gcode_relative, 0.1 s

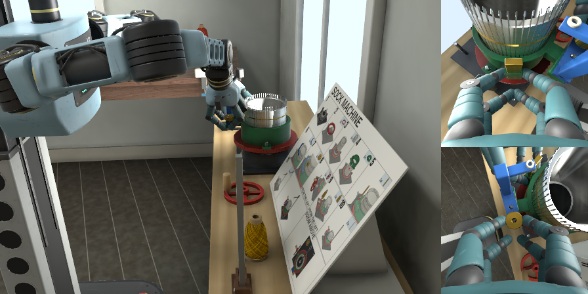R 451 75 896, 10 40 -91, 97 -25 0, 22, tips 18 -19 130, 19 19 130, -19 12 129, -19 -11 129. L 500 189 854, 39 -55 -74, -82 -57 0, 19, tips 19 17 130, 19 -19 131, -19 -4 125, -19 4 125. Base. Camera 446 -1002 1321, -2 91 -42, 100 0 -4

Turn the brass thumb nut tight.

T1 G91 G1 X-3.2 Y3.2 Z-0.1 A0.0 B0.1 C-12.7 S5.2
T1 M100 (index) 0.0 1.0 0.9
T1 M100 (middle) 0.0 1.4 1.4
T1 M100 (ring) 0.0 -1.5 1.4
T2 G91 G1 X0.0 Y0.0 Z0.0 A0.0 B0.0 C0.0 S4.3
